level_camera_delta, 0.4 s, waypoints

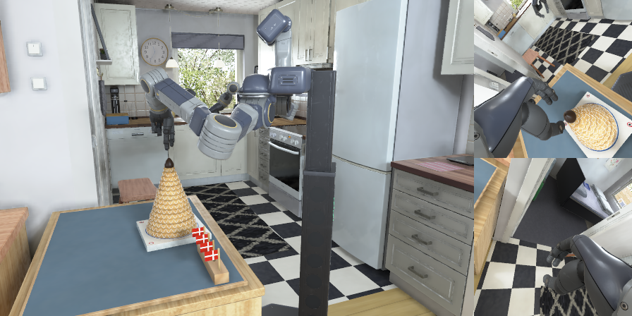R -133 257 1805, -1 100 0, -100 -1 8, 23, tips 15 28 124, 24 66 125, 6 65 125, -10 40 66, -22 39 60. L -233 216 1150, -1 100 0, 7 0 -100, 41, tips 15 -19 124, 24 -75 125, 7 -75 125, -10 -40 66, -21 -40 59. Base. Camera 547, 0 22 97, 100 1 0

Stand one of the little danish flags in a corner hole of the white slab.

R500500500500500500499t500500500i500500500m500500500r500500499l500500500 L500492499500500500499t500501500i500501500m500500500r500500500l500500500 B500500500
